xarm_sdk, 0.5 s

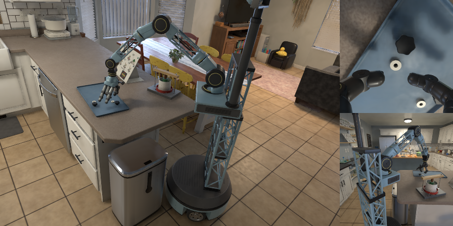R 815 -8 55, 1 4 -100, 24 97 5, 38, tips 0 -32 158, 30 125 157, 0 30 160, -30 123 159. Base. Camera 248 1515 923, 6 -85 -52, -99 -13 10
arm.set_servo_cartesian([815.0, -8.1, 54.8, 177.3, 0.2, 165.9])
arm.set_gripper_position(213)
arm.move_thumb(0.0, -31.9, 157.8)
arm.move_index(30.3, 124.5, 156.9)
arm.move_middle(0.0, 29.5, 160.2)
arm.move_ring(-30.3, 122.6, 158.9)
base.move(0.0, 0.0, 0.0)

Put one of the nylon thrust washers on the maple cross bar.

arm.set_servo_cartesian([815.6, -8.9, 44.9, 176.9, 0.7, 165.9])
arm.set_gripper_position(211)
arm.move_thumb(0.0, -31.1, 157.8)
arm.move_index(30.3, 124.2, 157.1)
arm.move_middle(0.0, 29.6, 160.1)
arm.move_ring(-30.3, 125.1, 156.5)
base.move(0.1, 0.0, 0.0)
